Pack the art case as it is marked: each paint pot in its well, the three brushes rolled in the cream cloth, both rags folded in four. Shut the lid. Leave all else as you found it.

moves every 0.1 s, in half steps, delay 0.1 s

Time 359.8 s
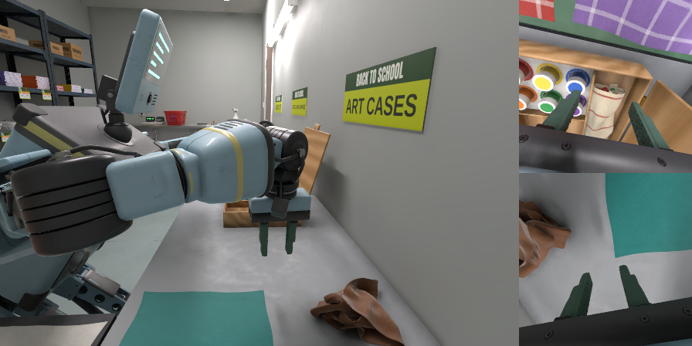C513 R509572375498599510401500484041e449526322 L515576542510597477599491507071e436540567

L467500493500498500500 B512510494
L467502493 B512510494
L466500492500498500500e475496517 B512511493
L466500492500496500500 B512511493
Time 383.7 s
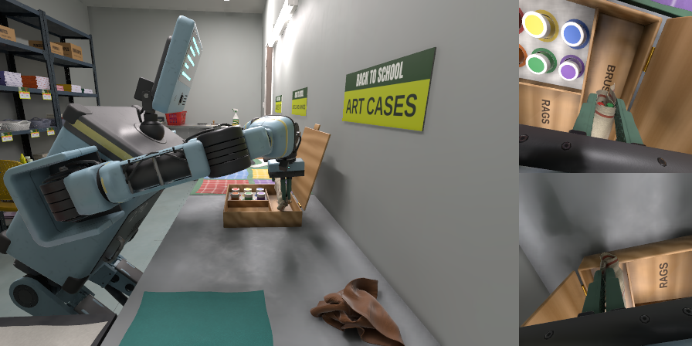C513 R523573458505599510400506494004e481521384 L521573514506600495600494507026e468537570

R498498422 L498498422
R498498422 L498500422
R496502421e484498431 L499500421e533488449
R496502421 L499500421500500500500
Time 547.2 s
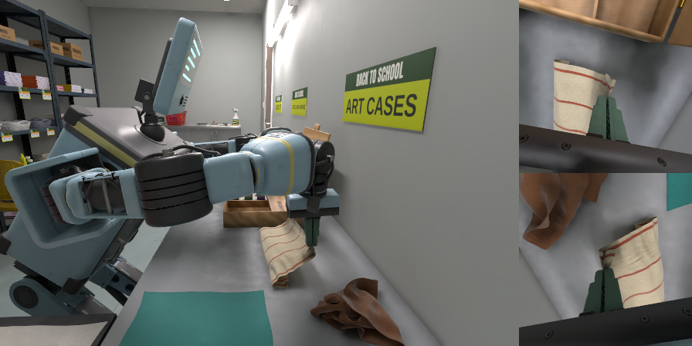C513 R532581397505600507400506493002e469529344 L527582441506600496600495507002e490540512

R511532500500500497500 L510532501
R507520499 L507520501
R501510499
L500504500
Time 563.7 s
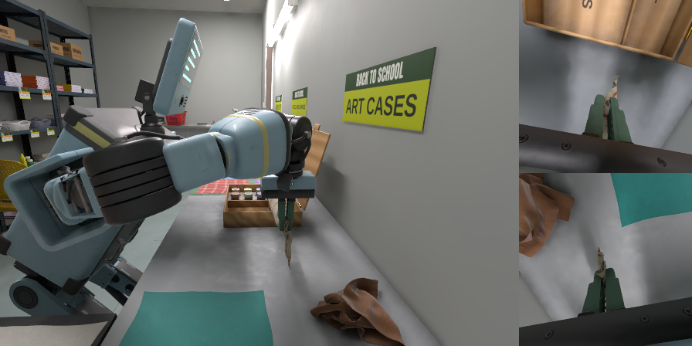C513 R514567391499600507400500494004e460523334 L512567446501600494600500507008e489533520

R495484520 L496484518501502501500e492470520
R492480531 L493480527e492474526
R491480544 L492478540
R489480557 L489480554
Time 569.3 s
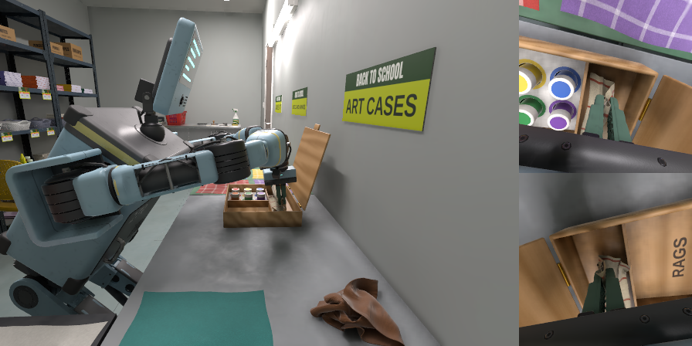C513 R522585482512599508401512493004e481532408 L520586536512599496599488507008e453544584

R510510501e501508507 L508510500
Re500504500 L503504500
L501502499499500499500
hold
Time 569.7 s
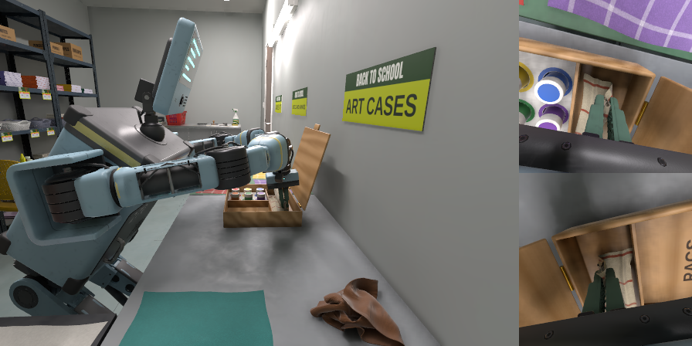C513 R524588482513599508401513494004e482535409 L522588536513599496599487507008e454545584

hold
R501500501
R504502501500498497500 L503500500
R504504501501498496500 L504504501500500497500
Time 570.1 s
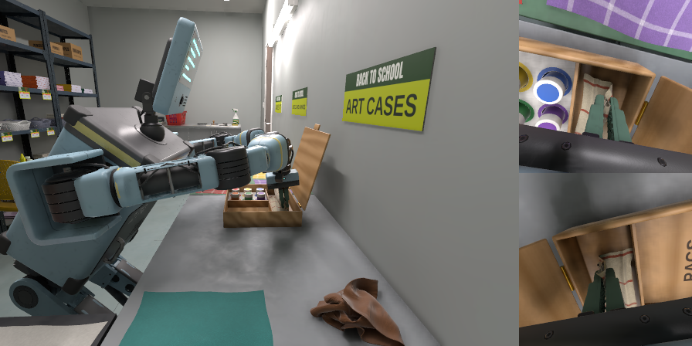C513 R524588482513599508401514493004e482535409 L522588536514599495599486507008e453545584

R506506500501500496500 L506508500500500494500
R507508501500500494500 L506508500501500493500
R507510501500500494500 L507508501500500494500
R507510501501500493500 L507510501500500494500
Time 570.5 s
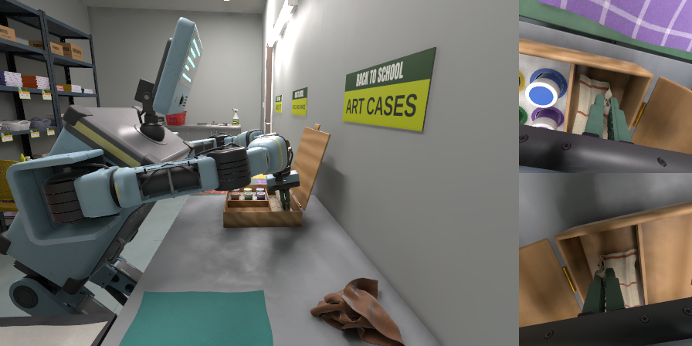C513 R526589482517598508402518493004e482536408 L523590536518598496598482507008e453545584

R508510500 L507510499500500494500
R508510500501500496500 L506510500500500494500
R507508501500500494500 L506508500500500494500
R504510501500500494500 L506510500
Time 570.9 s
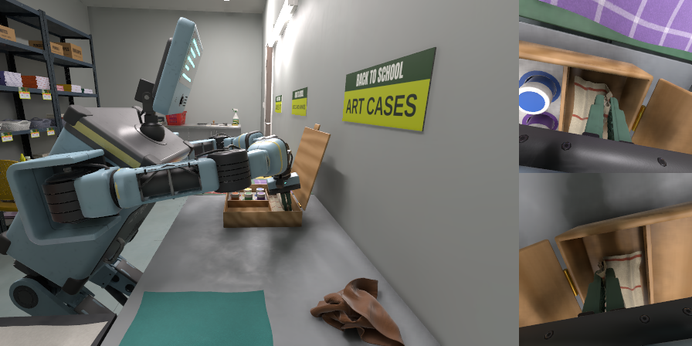C513 R527592482521597509403522493004e482537408 L525592536522597496597478507008e452546585

R503510500501500496500 L503510500500500497500
R503510500501500496500 L504510499501500496500
R504510501 L503510500501500496500
R504510501500500497500 L503512500500500497500
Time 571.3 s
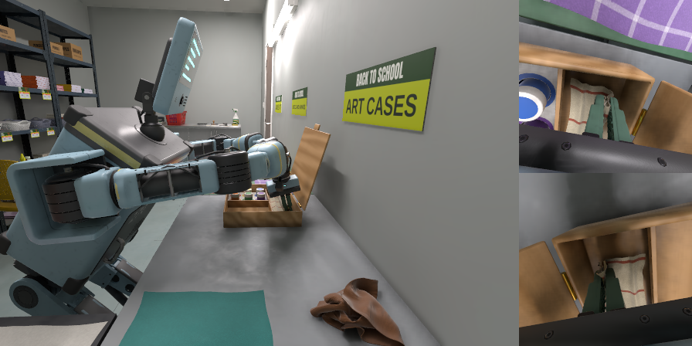C513 R528594482524597509403525493004e483538407 L526594536525597497597476507008e452547585

R503508500 L503508500
R500506500 L501504499499500499500
hold
L500500500
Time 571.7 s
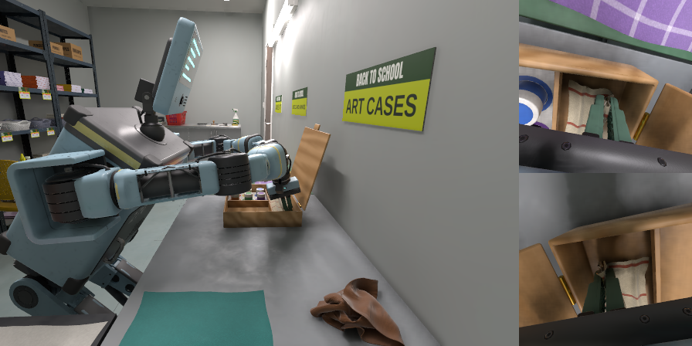C513 R528596482525596509404526493004e483539407 L526596536526597496596474507008e451548585

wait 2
R500500500
R500502500 L500502500
L500504500
R499504499499500499500 L499506499
R497506497 L496508499
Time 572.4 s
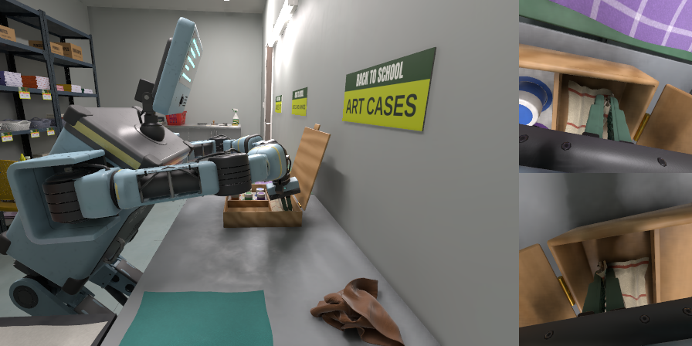C513 R528596482525596509404526493004e483539407 L526596536526596496596474507008e451548586

R493504499 L493506499
R490504499 L490504499
R487502499 L489502500
R489502500 L487502499
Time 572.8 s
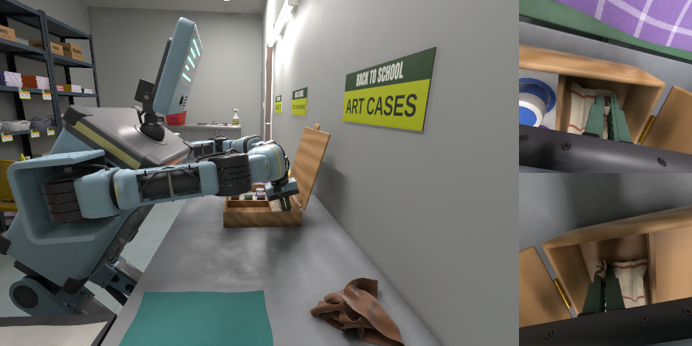C513 R527597482526596509404526493004e483539406 L525597536526596496596474507008e450548586

R489502500 L490502499e493492504
R492502500 L492502500
R494502500 L493502499
R497502500
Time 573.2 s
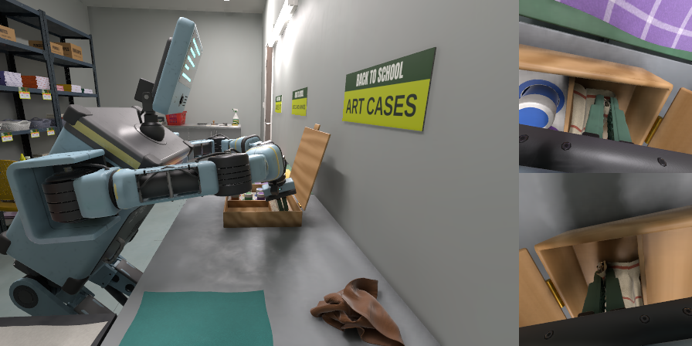C513 R525597482526596509404526493004e483538405 L522597536526596496596474507008e449547587

hold
hold
hold
hold
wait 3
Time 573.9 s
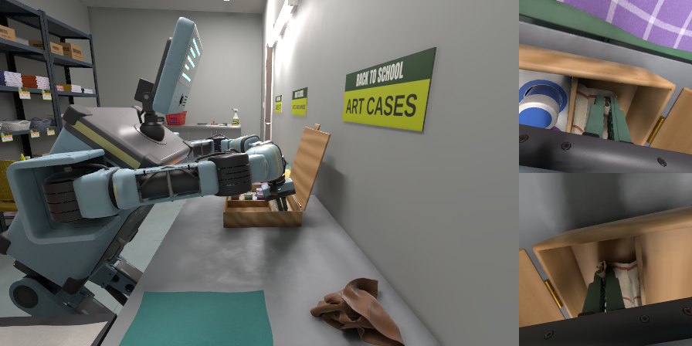C513 R524597481526596509404526493004e483538405 L522597536526596496596474507008e449547587

hold
hold
hold
hold
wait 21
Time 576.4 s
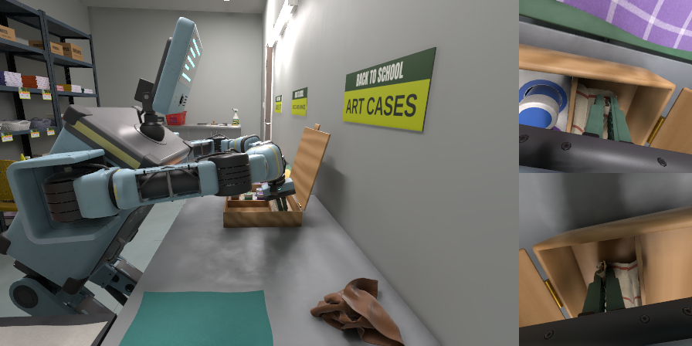C513 R524597481526596509404526493004e483538405 L522597536526596496596474507008e449547587

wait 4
R499502501
R494502500 L494502500
R492502500 L492502500
R489502500500500503500 L489502500
R489502500 L489502500501502501500
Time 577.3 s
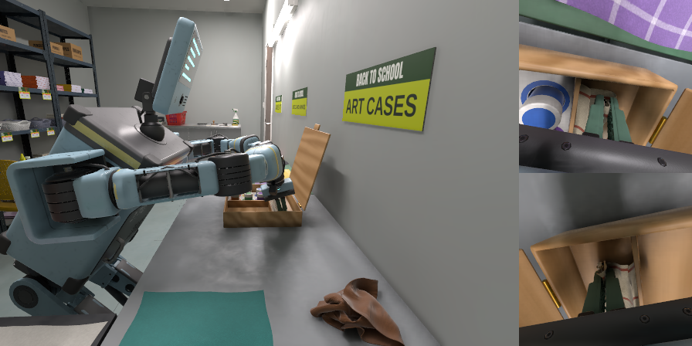C513 R523597481526596509404526493004e483538404 L521597536526596496596474507008e448547587

R489502500500500503500 L490500499
R489502500500500503500 L490500499500500503500
R489504500 L490502499
hold
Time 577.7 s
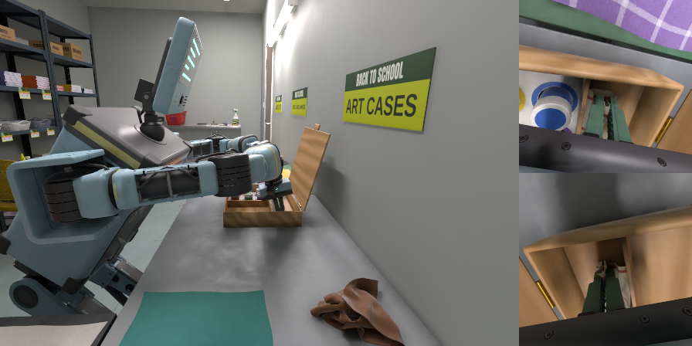C513 R521597481524597509403525493004e483538403 L519597536525597497597475506008e447547588

R497502500
hold
hold
R500502500500500503510 L500500500500500500510
L501500501
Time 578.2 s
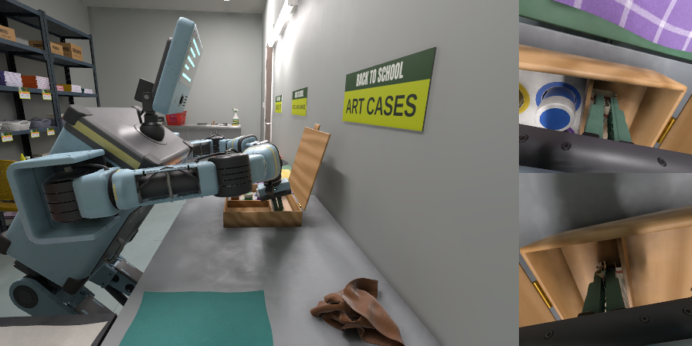C513 R520597481524597509403525493004e483538403 L518597536525597497597475506008e446547588

R503502500499500501500 L501500501500500503500
R504500499499500501500 L503500503500500503500
R504500499500500503500 L504500501500500503500
hold
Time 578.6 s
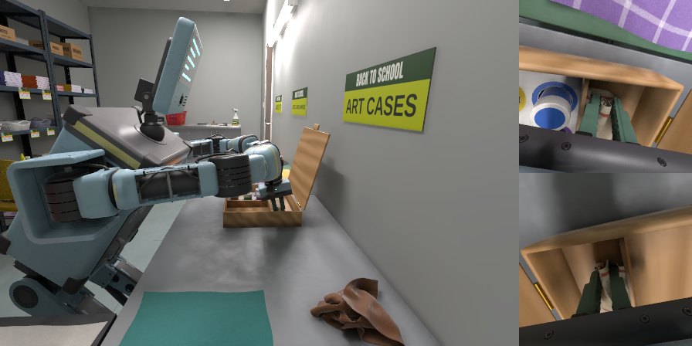C513 R521597481522597508403523493014e483538404 L518597536524597497597477506018e447547588

hold
hold
R500496500 L499494501
R499492499 L499490501
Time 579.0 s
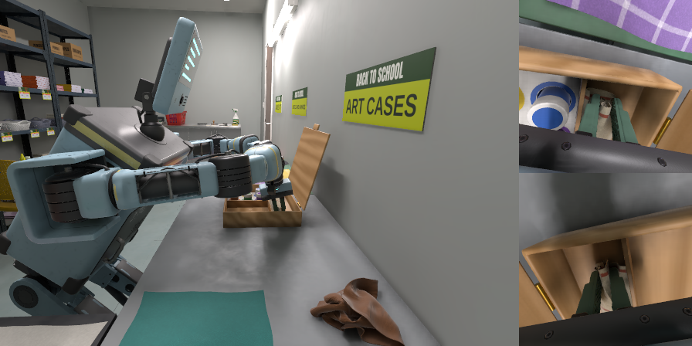C513 R521597481521597508403522493014e483539404 L519597536523597497597477506018e447547588

R497484497499500501500 L499484501499500501500
R497478497e497480500 L497480503
R496474496 L496476504500500503500
R494472494501502501500 L494474503
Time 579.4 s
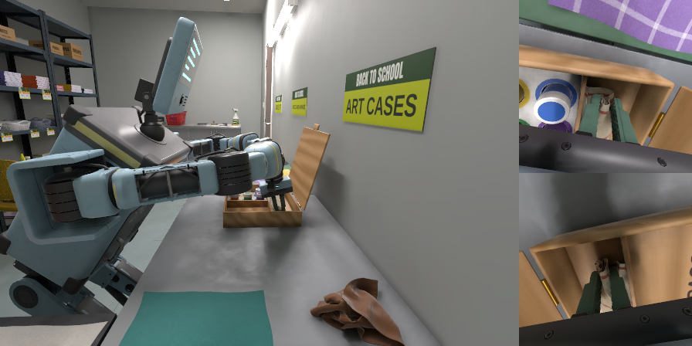C513 R520594481521597508403521493014e483536403 L518594536522597496597478506018e447547588

R494468494501502504500 L493468501500500503500
R491460494500500506500 L490462502500500506500
R489454494499500507500 L489454500500500508500
R487450493500500508500 L487450499500500508500
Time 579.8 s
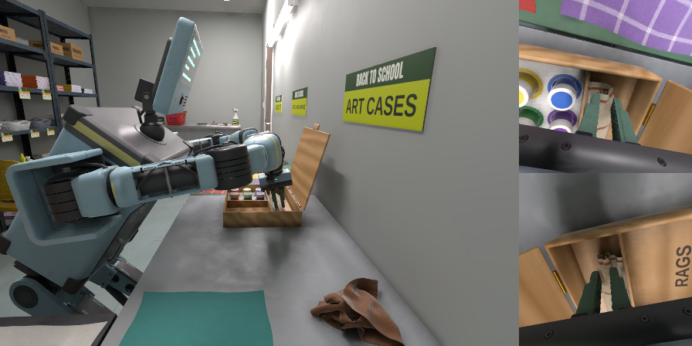C513 R519586479519598508402519494014e483533402 L516587537520598496598481506018e447545588

R490460493499500507500 L490460499499500507500
R493472496499500504500 L493472499500500506500
R497488500500500503500 L496486499500500503500
R500496500
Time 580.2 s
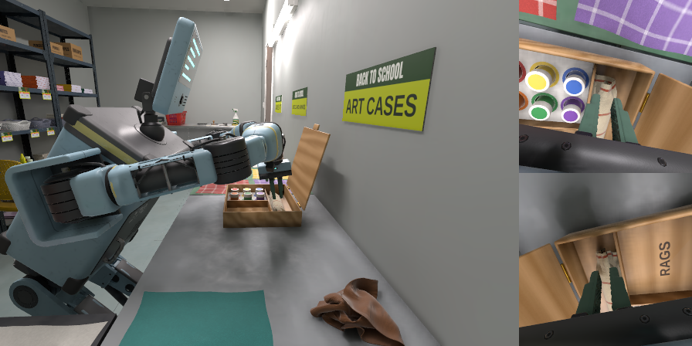C513 R517578478514599507401514494014e482529402 L514578537514599495599486506018e449542587

hold
hold
R496498487
R488494469500500503500e502490466
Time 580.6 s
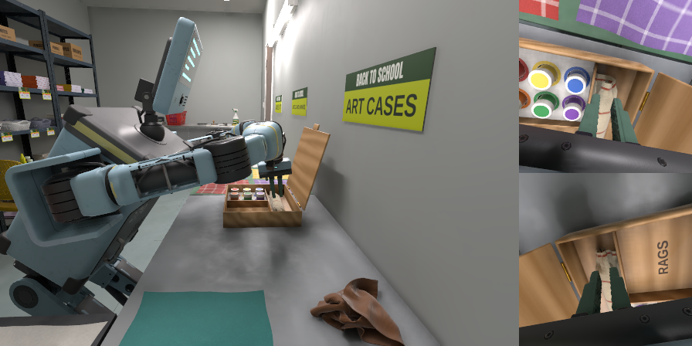C513 R516577478513599508401514494014e482529402 L514577537514599495599486506018e449542587

R481490445500500506500e504488445
R475488428499498507540e501492422
R468488416499498507540e498492411 Le501496501
R465490410499500507540
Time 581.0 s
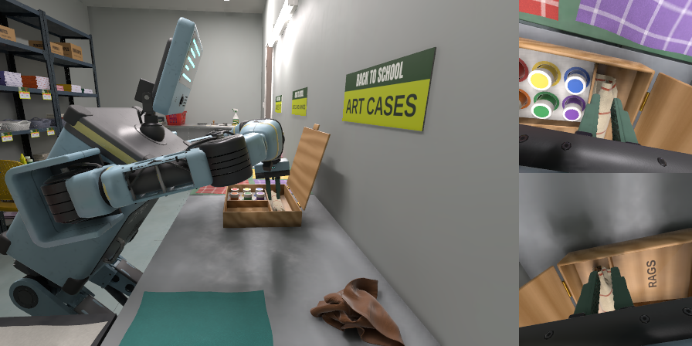C513 R512575465509599507401510493025e483527390 L514577536514599495599486506018e449542587

R461496406500500506540
R458502406500500506534
R456504404500502506500e473502401
R455506403500502506500
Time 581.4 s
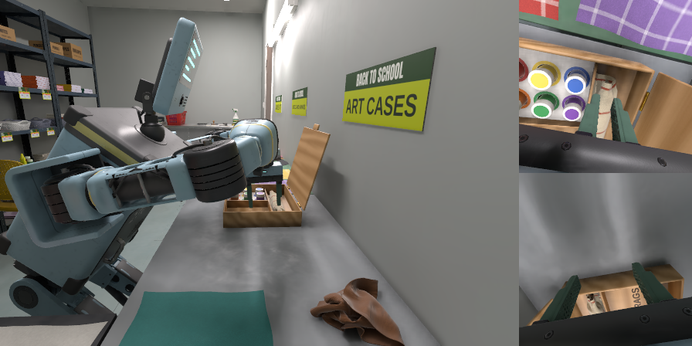C513 R503574444506600508400506493081e480527368 L514577536514599495599486506018e449541587

R455508403499500504500
R455508403497500506500
R454508402e448512410
R454508404499500504500e441510414
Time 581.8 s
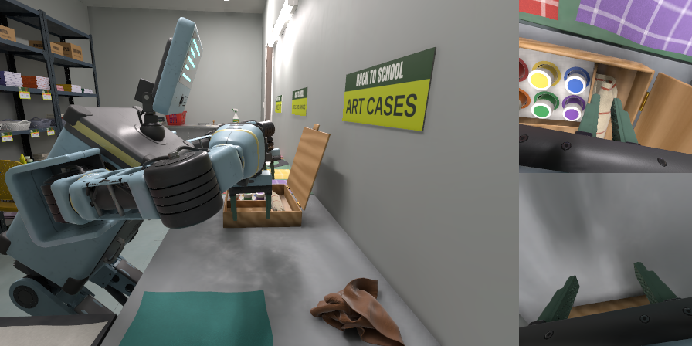C513 R492576420503600507400503494081e469530342 L514577537514599495599486506018e449541587

R454508404499502504500e434514416 L500500500
R458510406499502504500e431518424
R461514411e427520429
R462520418e426524436
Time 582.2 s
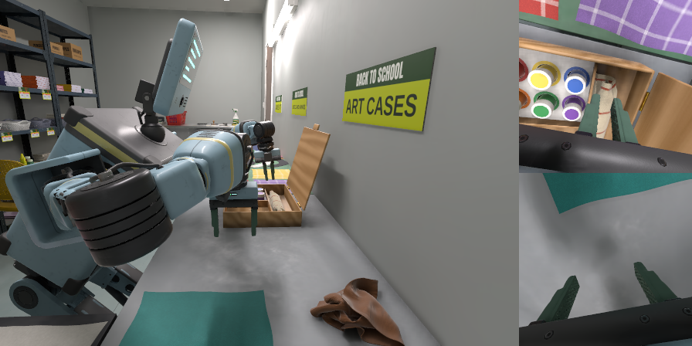C513 R484578401501600507400501495081e457533328 L514577536514599495599486506018e449542587

R464524423499500501500e427526446
R467528425e426526453
R470528431497500500500e426520458
R471526435
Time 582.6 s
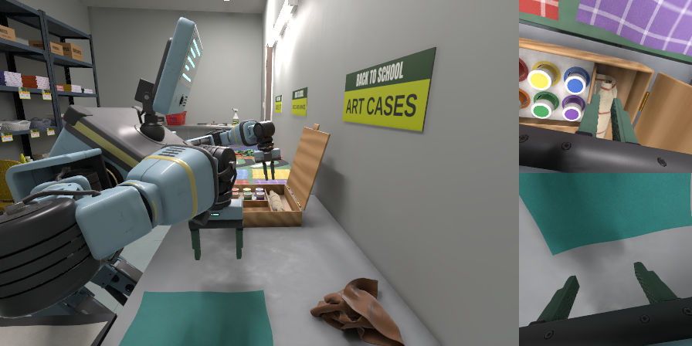C513 R476583384500600506400501495081e440538315 L514577537514599495599486506018e449541587

R478520451499502501500
R485514469499502501500
R494506486
R499502496
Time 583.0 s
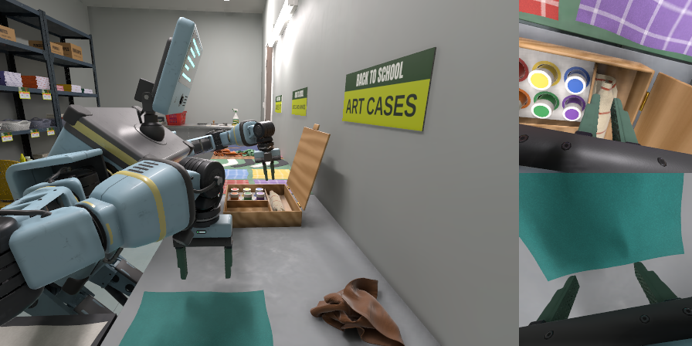C513 R472587375500600506400500496081e428542310 L514577536514599495599486506018e449541587

hold
hold
R500510497
R500522497
R499536496
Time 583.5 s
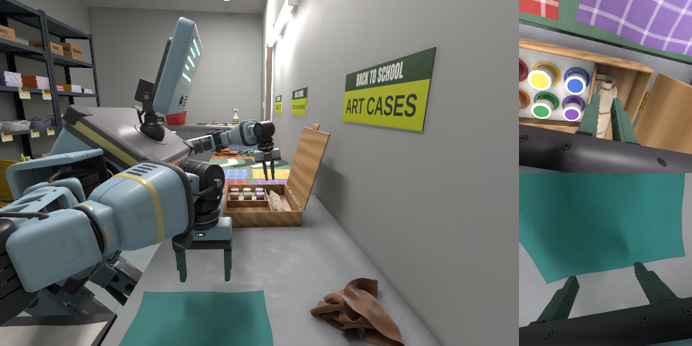C513 R472589375500600505400500496081e427542309 L514577537514599495599486506018e449541587

R499542496
R499536496
R500526497
R501516499
